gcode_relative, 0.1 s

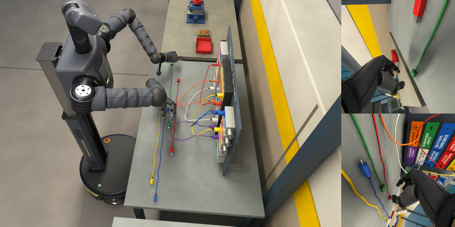R 432 -37 61, -3 -82 -57, 100 -4 0, 16, tips 15 25 124, 15 69 125, 6 44 74, -10 40 66, -21 39 60. L 457 500 61, 2 82 -58, -100 2 0, 16, tips 15 -25 124, 15 -68 125, 6 -44 75, -10 -40 66, -22 -39 59. Base. Camera 435 -960 1260, 0 62 -78, 100 -1 0

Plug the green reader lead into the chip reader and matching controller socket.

T1 G91 G1 X0.0 Y-0.1 Z-5.1 A0.0 B0.0 C0.0 S16.2
T2 G91 G1 X0.1 Y-0.1 Z-4.9
